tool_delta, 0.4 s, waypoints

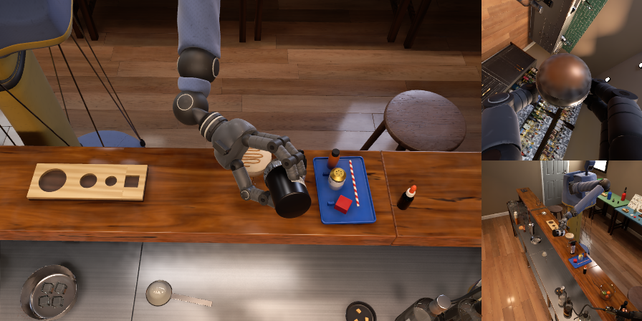R 86 762 437, 73 8 -68, 41 -84 34, 61, tips 0 -42 176, 15 41 178, -15 41 178. Base. Camera 1308, 0 84 54, 100 0 0

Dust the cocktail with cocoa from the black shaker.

R517537428508475443485t500521495i500484497m500484497 B500500500
